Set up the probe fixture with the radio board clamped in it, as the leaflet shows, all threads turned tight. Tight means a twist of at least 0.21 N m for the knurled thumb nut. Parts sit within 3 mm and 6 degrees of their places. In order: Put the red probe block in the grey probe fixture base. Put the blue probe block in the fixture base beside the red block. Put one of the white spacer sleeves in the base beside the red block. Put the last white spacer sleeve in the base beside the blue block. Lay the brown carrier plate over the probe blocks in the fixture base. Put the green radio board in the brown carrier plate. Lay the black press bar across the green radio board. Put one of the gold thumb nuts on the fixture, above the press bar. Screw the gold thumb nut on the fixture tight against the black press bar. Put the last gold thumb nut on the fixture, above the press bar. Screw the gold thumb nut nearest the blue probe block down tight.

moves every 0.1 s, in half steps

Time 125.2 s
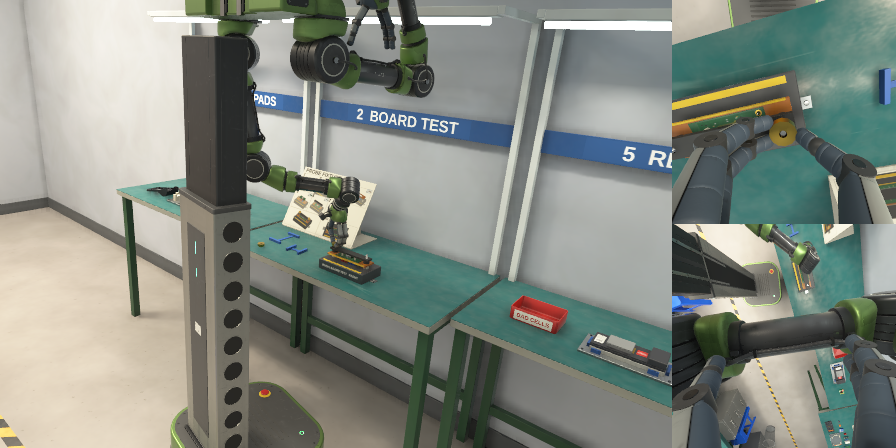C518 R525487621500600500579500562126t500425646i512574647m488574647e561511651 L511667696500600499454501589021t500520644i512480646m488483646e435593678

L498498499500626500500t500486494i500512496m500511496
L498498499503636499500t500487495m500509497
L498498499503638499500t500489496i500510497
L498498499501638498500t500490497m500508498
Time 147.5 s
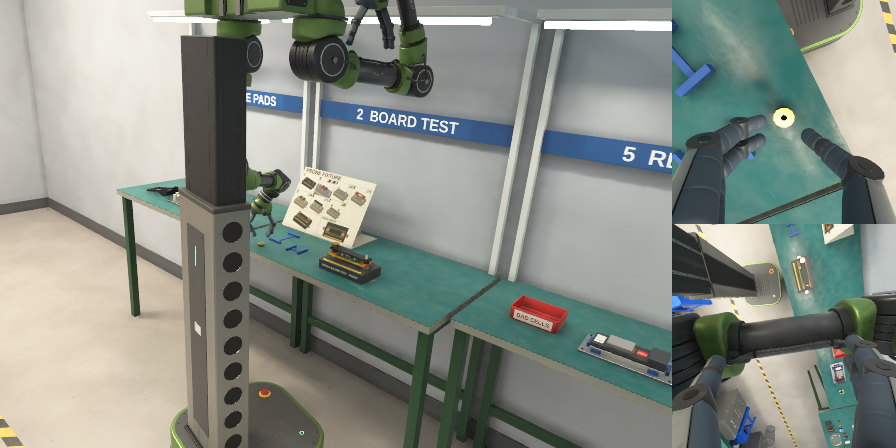C518 R524487621500600500579500562126t500425646i512574647m488574647e561511651 L433677735500600500403500476037t500528645i512474646m488473646e415593665

L497512496
L497526496
L496540496
L497544496
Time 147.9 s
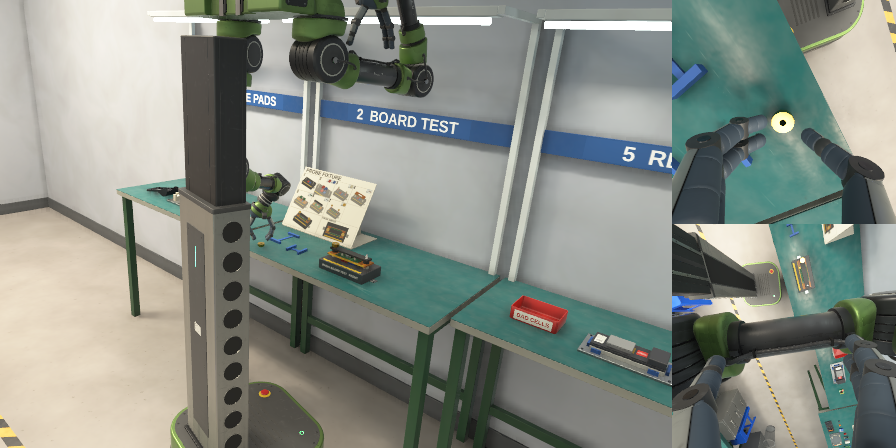C518 R524487621500600500579500562126t500425646i512574647m488574647e561511651 L433681735500600500403500476037t500528645i512474646m488473646e415594666

L497540496
L499532497
L499520497
L499512497
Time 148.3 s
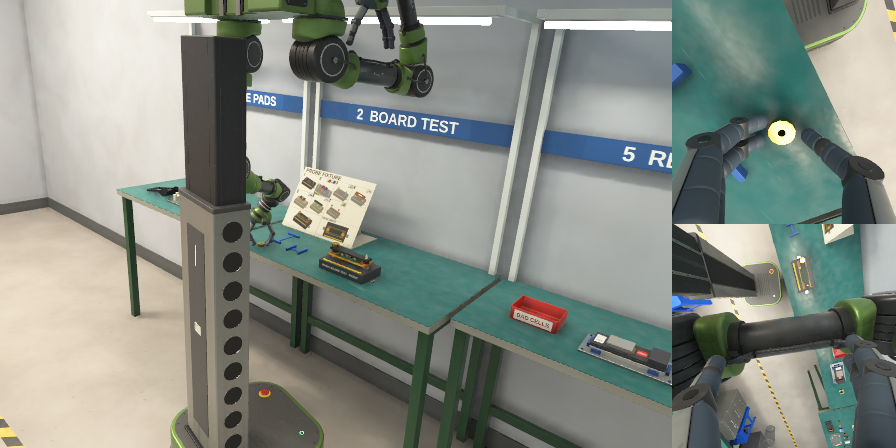C518 R524487621500600500579500562126t500425646i512574647m488574647e561511651 L433687735500600500403500476037t500528645i512474646m488473646e416594668

hold
L498502499
hold
Lt500497500i500504500m500504500
Lt500489500i500511500m500512500
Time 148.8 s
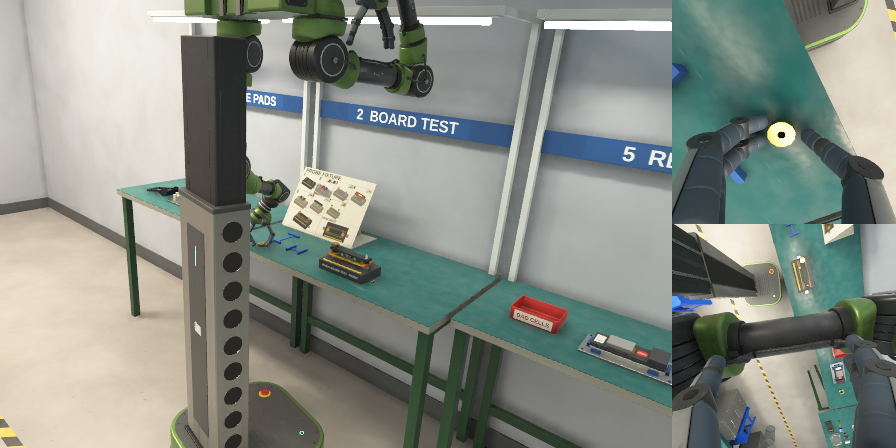C518 R524487621500600500579500562126t500425646i512574647m488574647e561511651 L433687735500600500403500476036t500527645i512474646m488474646e416594668

Lt500491500i500508500m500508500
Lt500497499i500502499m500502499
Lt500495498i500504499m500503499
Lt500491497i500507498m500506498
